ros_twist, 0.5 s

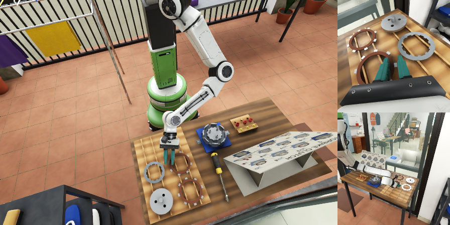R 789 -203 23, 74 -30 -60, -38 -93 0, 25. Base. Camera 1072 -222 884, -55 10 -83, 28 96 -7

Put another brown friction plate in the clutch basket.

twist: {linear: {x: 0.000, y: -0.001, z: 0.000}, angular: {x: 0.00, y: 0.00, z: 0.00}}
gripper: {position: 0.017}
cmd_vel: {linear: {x: 0.000, y: 0.000}, angular: {z: 0.000}}
